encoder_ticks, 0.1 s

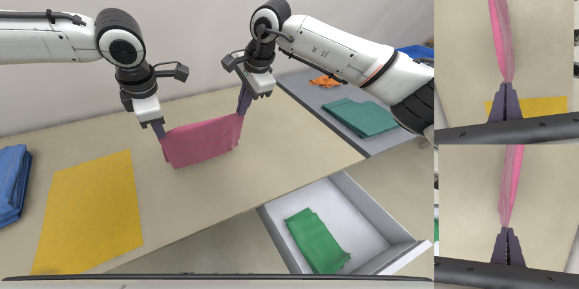R joints 89 21 -77 78 -100 92 -57, 575 -80 1037, 19 8 -98, 91 37 21, 3. L joints 111 37 -106 108 94 -83 1, 473 166 1037, 19 8 -98, -91 -37 -21, 2. Torso joints 409. Base. Head 0 50. Camera 147 0 1373, 64 0 -77, 0 -100 0
3056,2289,1171,2936,906,3091,1405,3,3317,2473,847,3279,3113,1103,2061,2,409,0,0,2048,2049,2617

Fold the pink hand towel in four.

3059,2330,1178,2921,896,3069,1348,6,3321,2386,842,3211,3106,1112,2079,5,409,0,0,2048,2048,2617
